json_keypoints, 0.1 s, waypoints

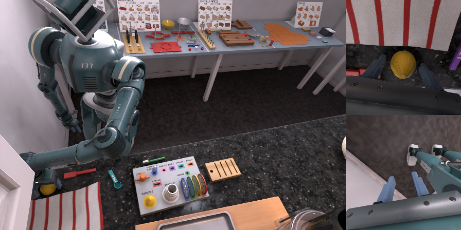R 3 -335 478, -8 26 -96, -21 94 28, 40. L 499 75 933, -1 -1 -100, 52 -85 0, 79. Base. Camera 630 595 1814, -64 -18 -74, -39 91 12
{"right": {"points": [12.2, -366.3, 593.5, 9.3, -362.8, 469.9, -3.5, -306.3, 486.5]}, "left": {"points": [500.2, 75.6, 1053.0, 525.3, 32.5, 933.1, 473.4, 116.9, 932.8]}, "base": [0.0, 0.0, 0.000]}

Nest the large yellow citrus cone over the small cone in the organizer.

{"right": {"points": [12.1, -366.2, 593.5, 9.3, -362.7, 469.8, -3.6, -306.1, 486.4]}, "left": {"points": [500.2, 76.0, 1052.6, 517.5, 45.3, 932.8, 481.1, 104.6, 932.5]}}
